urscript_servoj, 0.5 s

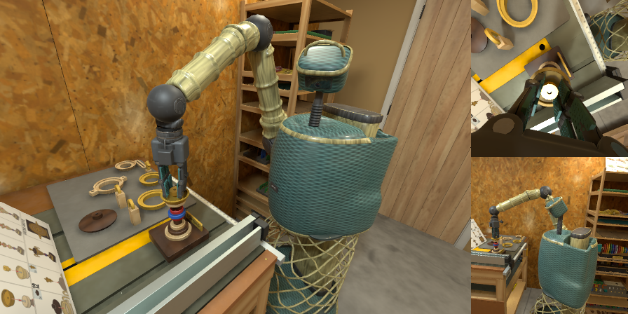R joints 160 -8 35 97 -7 -63 153, 624 141 1073, 0 -1 -100, -91 41 -1, 27. Torso joints 474. Base. Camera 658 668 1401, -34 -84 -41, -93 36 4
servoj([2.7890, -0.1394, 0.6164, 1.6843, -0.1185, -1.1007, 2.6733])
rq_move(194)
set_torso([0.474])
set_base([0.000, 0.000, 0.0000])

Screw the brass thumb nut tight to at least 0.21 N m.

servoj([2.7924, -0.1487, 0.6090, 1.6825, -0.1118, -1.1017, 2.6910])
rq_move(164)
set_base([0.000, 0.000, -0.0001])
